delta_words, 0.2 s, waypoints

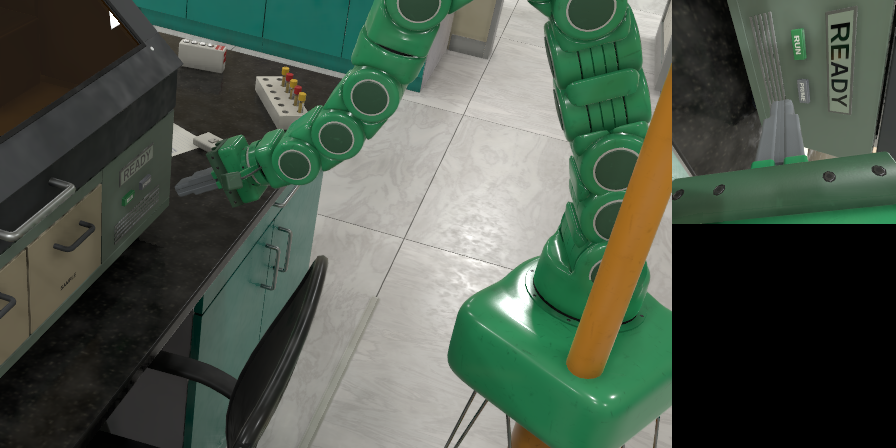R -132 752 1281, -81 53 23, -52 -85 13, 0. Camera 1673, 7 52 85, 99 -14 0

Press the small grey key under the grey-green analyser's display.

R left 12 down 9 away 6 cw 2 tipleft 3
